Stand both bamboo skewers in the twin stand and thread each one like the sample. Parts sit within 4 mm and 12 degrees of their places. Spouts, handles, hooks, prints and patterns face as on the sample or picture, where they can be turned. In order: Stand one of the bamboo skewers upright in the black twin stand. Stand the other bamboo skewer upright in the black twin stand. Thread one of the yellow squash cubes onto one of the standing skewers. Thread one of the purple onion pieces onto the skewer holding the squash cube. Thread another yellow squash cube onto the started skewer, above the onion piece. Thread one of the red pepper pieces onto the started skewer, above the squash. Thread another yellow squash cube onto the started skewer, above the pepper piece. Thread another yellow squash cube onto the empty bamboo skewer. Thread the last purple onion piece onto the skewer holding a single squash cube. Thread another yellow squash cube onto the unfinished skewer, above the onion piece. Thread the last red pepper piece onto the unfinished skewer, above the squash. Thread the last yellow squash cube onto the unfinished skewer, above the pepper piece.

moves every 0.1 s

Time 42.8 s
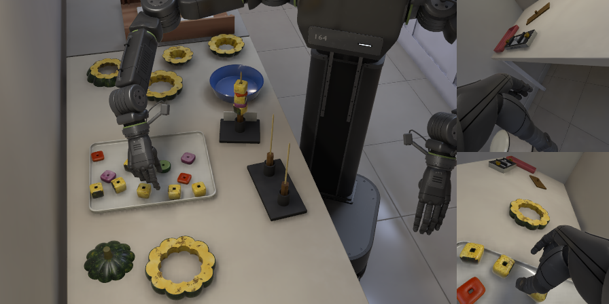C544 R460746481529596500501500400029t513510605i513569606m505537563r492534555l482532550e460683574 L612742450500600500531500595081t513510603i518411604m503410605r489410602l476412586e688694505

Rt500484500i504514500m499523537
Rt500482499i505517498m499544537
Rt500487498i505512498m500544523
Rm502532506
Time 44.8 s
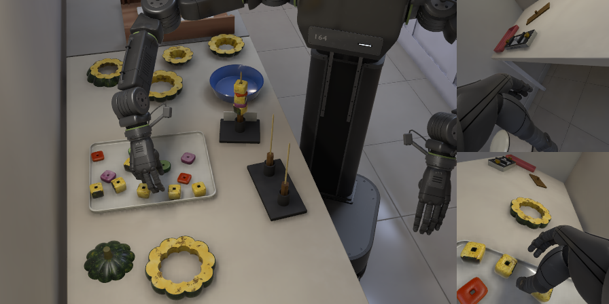C544 R462748481530596500499500400042t512512605i520567605m505566605r491534555l482533550e460684574 L612742450500600500531500595081t513510603i518411604m503410605r489410602l476412586e688694505

R524521502499505500500
R520524502
R513522501
R507514501500501500500
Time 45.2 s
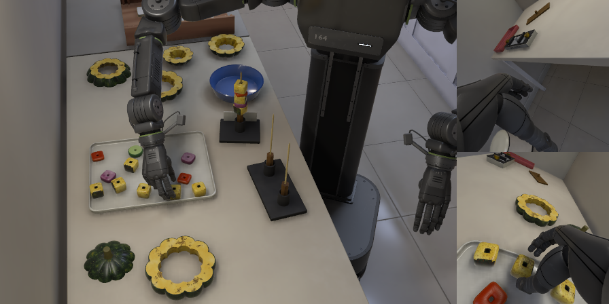C544 R468755481529596498495500400044t512511605i520568605m505568605r492534556l482533550e460686574 L612742450500600500531500595081t513510603i518411604m503410605r489410602l476412586e688694505

R503507501
hold
hold
hold
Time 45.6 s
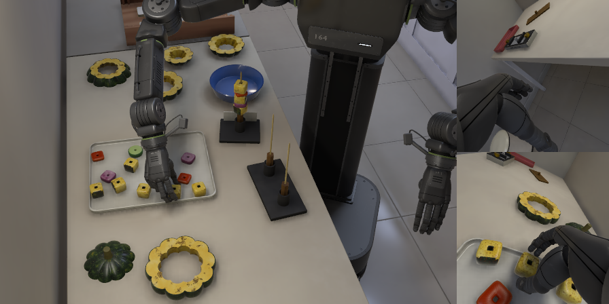C544 R469757481529596498494500400044t512511605i520568605m505568605r492534556l482533550e461686574 L612742450500600500531500595081t513510603i518411604m503410605r489410602l476412586e688694505

Rt500503500i500497500m500497500
R501501501t500508500i500492500m500492500
R501502501t500512500i500488500m500488500
Rt500512500i500488500m500488500
Ri500489500m500488500
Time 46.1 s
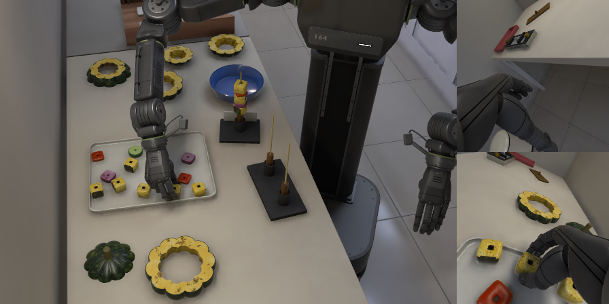C544 R469757481529596498494500400028t512518605i520558606m505559606r492534556l482533550e461687573 L612742450500600500531500595081t513510603i518411604m503410605r489410602l476412586e688694505

R500499501t501506498i500498499m500499499r500500499
R500499501t501514496i499496498m500497498r500500497l500500498
R501497501t502521493i498494497m500495496l501500498
R504487501t502518495
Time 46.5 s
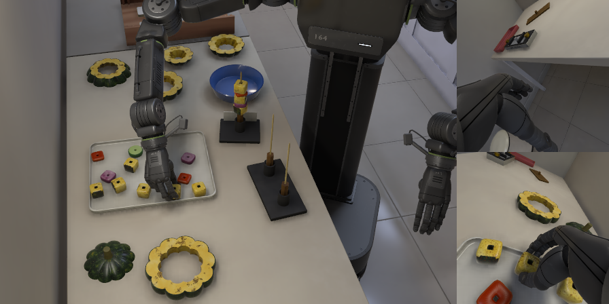C544 R469757481529596498494500400026t513520604i520559606m505559605r492534553l482533549e461687574 L612742450500600500531500595081t513510603i518411604m503410605r489410602l476412586e688694505

R509477501500499500500t502518495i499489497m499490496r500500498l501501498e497486502
R524467501500493500500i499488497r500500498e497484502
R539461501500486500500r500500498l500500498
R549454503500479500500
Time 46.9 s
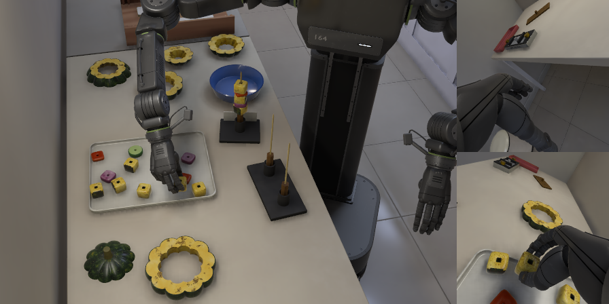C544 R475749481529596500500500400026t513520604i520558605m505559605r492534551l483534547e460682575 L612742450500600500531500595081t513510603i518411604m503410605r489410602l476412586e688694505

R550449505500476500500t501518495m500491497r500500498l500500498
R548444508500474500500
R545440510500474500500
R545440512500473500500r500501498l500501498
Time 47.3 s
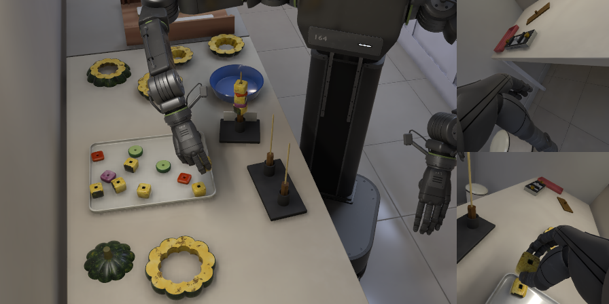C544 R490732483528596507526500404026t512520604i520558605m505559605r492534549l482534545e459678574 L612742450500600500531500595081t513510603i518411604m503410605r489410602l476412586e688694505

R547442513500473500500e502484487
R551446514500473499500e502483484
R554449515501473499500
R556454516501474499500r499501499
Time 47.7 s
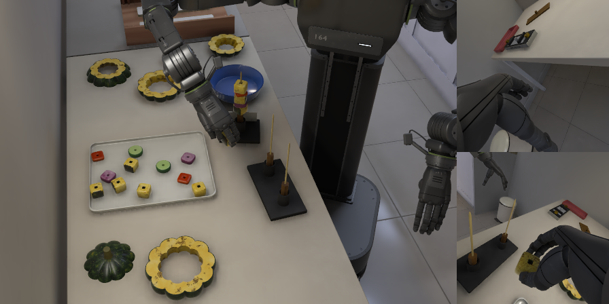C544 R503716486525596514550499413026t512520604i520558605m505559605r492535548l482535543e460673571 L612742450500600500531500595081t513510603i518411604m503410605r489410602l476412586e688694505

R555458515501475500500
R547466513500480500500
R536475511500484500500
R522484507
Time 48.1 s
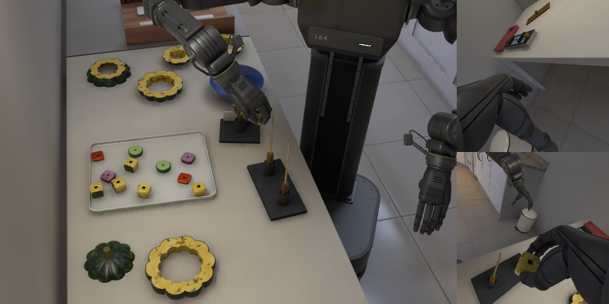C544 R521703491520596520572500430026t512520604i520558605m505559605r491535547l482535543e462669563 L612742449500600500531500595081t513510603i518411604m503410605r489410602l476412586e688694505

R511492504500495499500
hold
hold
hold
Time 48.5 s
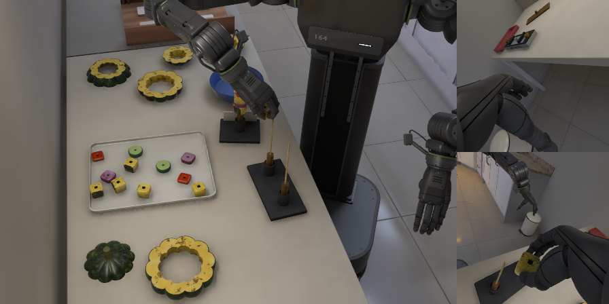C544 R524701492519596521575500433026t512520604i520558605m505559605r491535547l482535543e463669562 L612742450500600500531500595081t513510603i518411604m503410605r489410602l476412586e688694505

R505500506t502522494i499488497m500489497r500501500
R509500511t503530488i498483494m500485494
R513502515t504532487m500484494
R515503517i497482494
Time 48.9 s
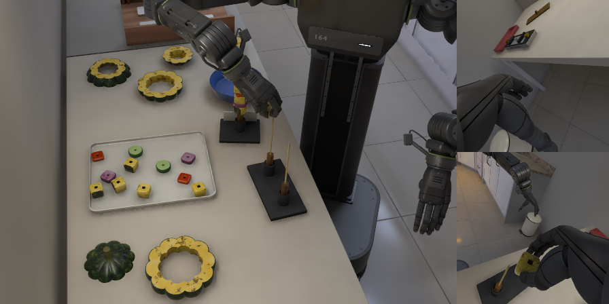C544 R526701494519596521575500433025t512520604i520557605m506558605r491536547l482535543e462669563 L612742449500600500531500595081t513510603i518411604m503410605r489410602l476412586e688694505

R513504516t504532487
R510505512
R506506508
R504507505e500498501
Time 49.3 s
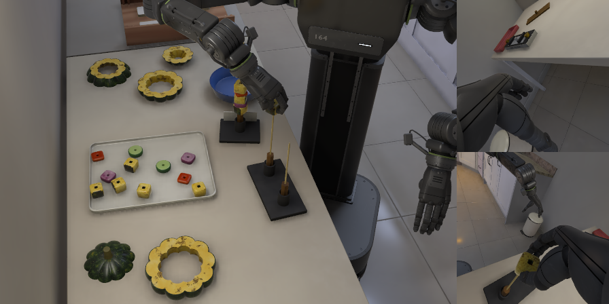C544 R530703498519596521575500433024t512520604i519557605m506558605r491536547l482535543e462669565 L612742450500600500531500595081t513510603i518411604m503410605r489410602l476412586e688694505

R502508503e500500500
R501509502e500501500
R500510501
R500511501
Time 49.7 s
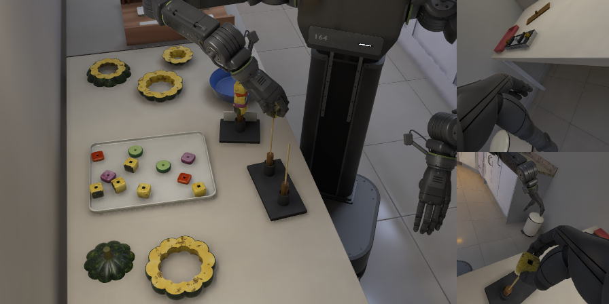C544 R530706499520596521575500433024t512520604i519557605m506558605r491536547l482535543e462669565 L612742450500600500531500595081t513510603i518411604m503410605r489410602l476412586e688694505

R500511501
R500511501
R500512501
R499513501
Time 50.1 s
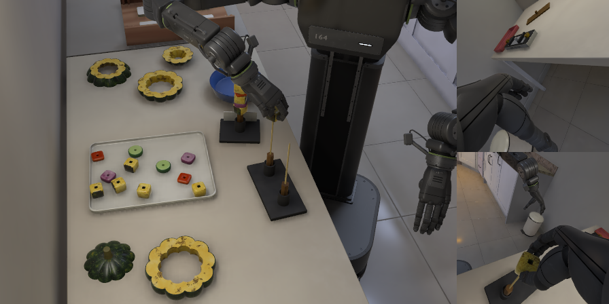C544 R530709499520596521575500433024t512521604i519557605m506558605r491536547l482535543e462671565 L612742450500600500531500595081t513510603i518411604m503410605r489410602l476412586e688694505

R499513501
R499512501
R500509501
hold
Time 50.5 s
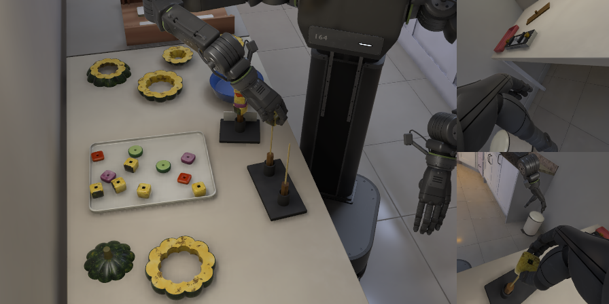C544 R530712498520596521575500433024t512521604i519557605m506558605r491536547l482535543e462672565 L612742450500600500531500595081t513510603i518411604m503410605r489410602l476412586e688694505

R500504501
hold
hold
hold
R500509502t505531488i499484495m498485494
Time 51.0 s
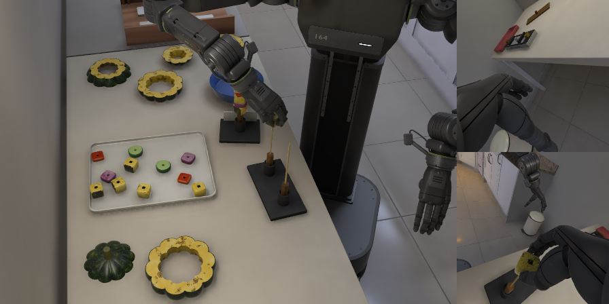C544 R530712498520596521574500433024t512521604i519557605m506558605r491536547l482535543e462672565 L612742450500600500531500595081t513510603i518411604m503410605r489410602l476412586e688694505

R501517502t504530488
R501526502t504529489m499486495
R500531501
R500534501t503528490i498485496m500487496
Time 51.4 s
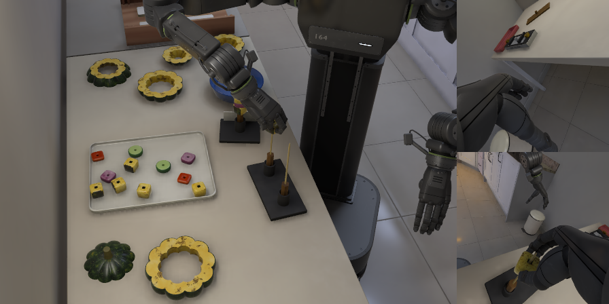C544 R530719498520596521575500433024t514520604i521557605m505558605r491536547l482535543e462675565 L612742450500600500531500595081t513510603i518411604m503410605r489410602l476412586e688694505

R500535502t502528490
R500536502e502512497
R500536502m499487495e502511497
R500536501e502512497
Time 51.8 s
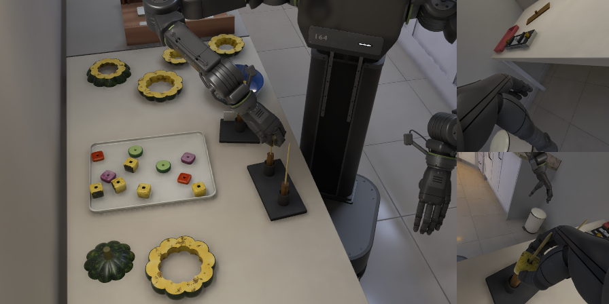C544 R530730498520596521575500433025t514520604i521557606m505558605r491536547l482535543e462678564 L612742450500600500531500595081t513510603i518411604m503410605r489410602l476412586e688694505

R500535501e502512497
R500531502
R500525502
R500515502t501527490i497485495
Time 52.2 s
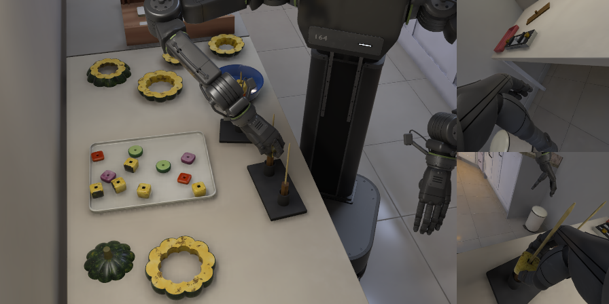C544 R530738498520596521575499433024t514520604i521557606m505558605r491536547l482535543e463682564 L612742450500600500531500595081t513510603i518411604m503410605r489410602l476412586e688694505

R500506502
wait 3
R500501501t500514496i499492498m500494498
R500500501t501500500i500499500m500499500
Rt500499500i500501500m500501500
R500499501t500499500i500502500m500502500
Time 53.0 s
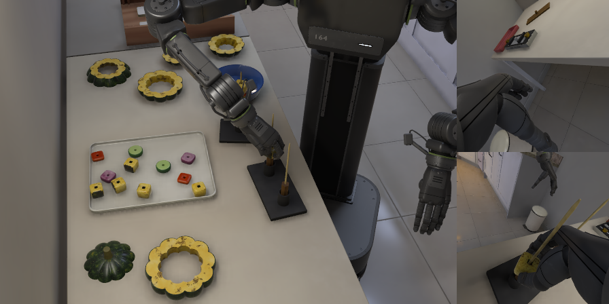C544 R530739498520596521575500433029t513517605i520559606m505559605r491536547l482535543e463682564 L612742449500600500531500595081t513510603i518411604m503410605r489410602l476412586e688694505

Rt500499500i500502500m500502500
R499497501t500498500i500503500m500503500
R495491499t500492500i500508500m500508500r500498502l500500502
R489485496t499492500i500509500m500509500r500498503l500499503
R473484493500498500500m501506500r500498504l501498503
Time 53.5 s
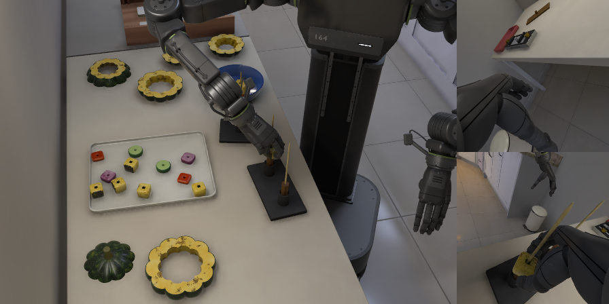C544 R529737498519596522575500433043t513511605i520567606m505567605r491534549l482534545e462681564 L612742450500600500531500595081t513510603i518411604m503410605r489410602l476412586e688694505

R456487492500495500500r500499505l501499504
R442495494500493500500
R434502499500491500500t500501500r500501503l500500503
R434510509500490500500t500501500r500500502e496501515
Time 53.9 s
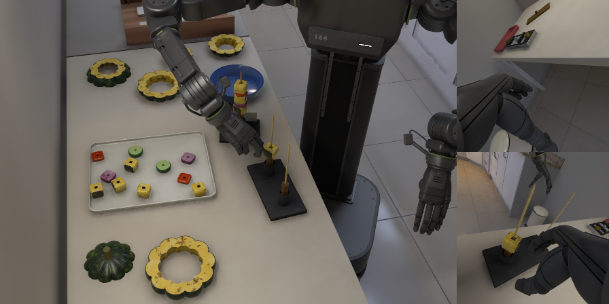C544 R513734496518596523579500438048t513509605i520569606m506569605r492534554l482533549e461681567 L612742449500600500531500595081t513510603i518411604m503410605r489410602l476412586e688694505

R435515518500490500500
R437520523500490500500
R437522523500490501500
R439524518500490501500
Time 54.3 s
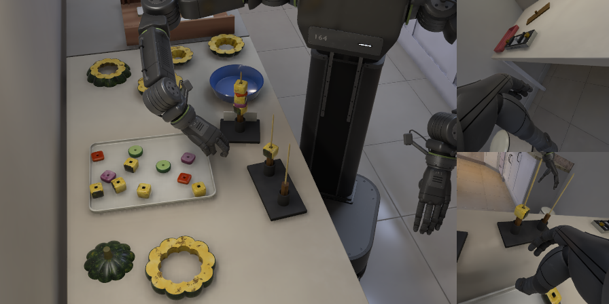C544 R492740501516596524585499447047t513510605i520569606m506569605r492533555l482533550e460683573 L612742450500600500531500595081t513510603i518411604m503410605r489410602l476412586e688694505

R442523512500491501500
R452520507500492501500
R464515504500494501500e504503484
R479509502e503499487
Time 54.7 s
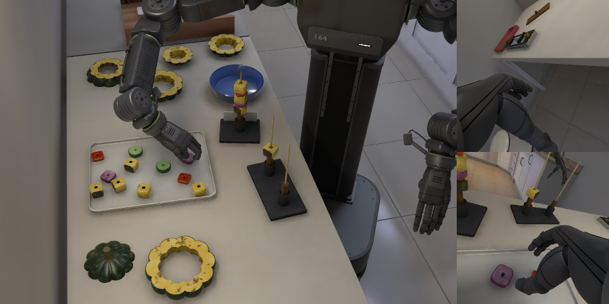C544 R475747504514596525589499455047t513510605i520569606m506569605r492533555l482533550e461685571 L612742449500600500531500595081t513510603i518411604m503410605r489410602l476412586e688694505

R490504501
hold
hold
hold
